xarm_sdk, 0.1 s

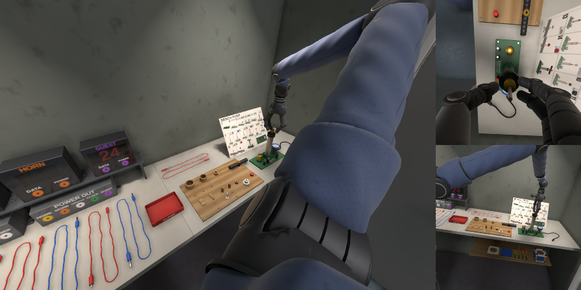R 282 -1031 234, 0 -1 -100, 93 -36 1, 36, tips 0 -30 176, 15 28 178, -15 28 178. Base. Head -57 33. Camera 99 -86 701, 45 -70 -55, -84 -54 0
arm.set_servo_cartesian([282.1, -1031.3, 234.2, 179.6, 0.3, 68.7])
arm.set_gripper_position(198)
arm.move_thumb(0.0, -29.9, 176.5)
arm.move_index(15.2, 28.0, 178.3)
arm.move_middle(-15.2, 28.3, 178.1)
base.move(0.0, 0.0, 0.0)
head.move(-57.4, 33.2)

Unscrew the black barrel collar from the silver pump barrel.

arm.set_servo_cartesian([282.2, -1031.1, 234.6, 179.6, 0.3, 68.7])
arm.set_gripper_position(195)
arm.move_thumb(0.0, -28.0, 176.5)
arm.move_index(15.2, 25.7, 178.3)
arm.move_middle(-15.2, 26.5, 178.1)
